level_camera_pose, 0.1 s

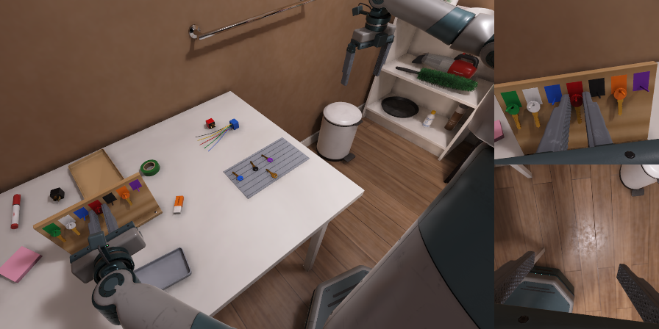R 382 491 843, 0 100 0, 93 0 37, 128. L -396 520 324, -57 22 79, 81 0 59, 19. Base. Camera 655, -5 74 67, 100 6 0
R596623461500600500593500537128 L401630331443522579581500559019 B500500500

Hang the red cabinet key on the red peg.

L401630332443522579581500559012
